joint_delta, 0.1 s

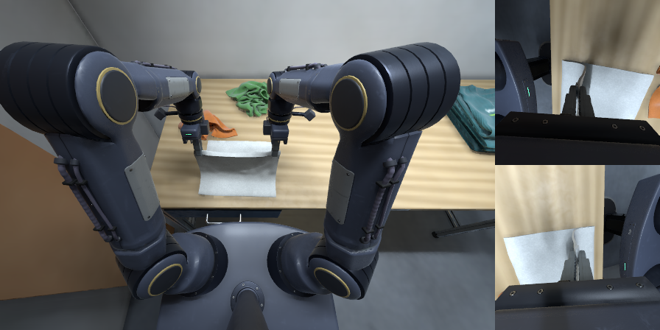R joints -45 38 -35 97 6 72 -78, 396 -93 959, -30 0 -96, -96 1 30, 4. L joints -39 34 -39 99 2 72 -86, 397 166 960, -29 0 -96, 96 0 -29, 4. Torso joints 499. Base. Head 0 60. Camera 39 0 1495, 49 0 -87, 0 -100 0

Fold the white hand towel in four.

R540556508443521529475496 L544558518443520527479496 B500500500 E500499
